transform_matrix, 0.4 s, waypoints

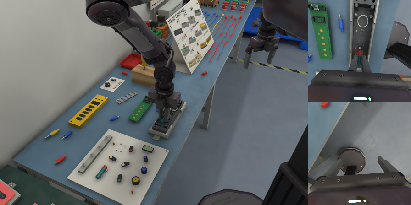R 403 -186 936, 0 0 -100, 0 -100 0, 110. L 320 281 835, 0 0 -100, -70 -71 0, 13. Base. Camera -353 550 1493, 74 -25 -63, -33 -94 -1
right matrix: 1.000 0.000 -0.002 0.403 0.000 -1.000 -0.001 -0.186 -0.002 0.001 -1.000 0.936; gripper: 0.110
left matrix: 0.711 -0.704 -0.002 0.320 -0.704 -0.711 0.004 0.281 -0.004 -0.001 -1.000 0.835; gripper: 0.013
base: 0.000 0.000 0.000

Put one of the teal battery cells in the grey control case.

right matrix: 1.000 0.000 -0.002 0.403 0.000 -1.000 0.000 -0.186 -0.002 0.000 -1.000 0.936
left matrix: 0.711 -0.704 0.000 0.320 -0.704 -0.711 0.004 0.283 -0.003 -0.003 -1.000 0.828; gripper: 0.000
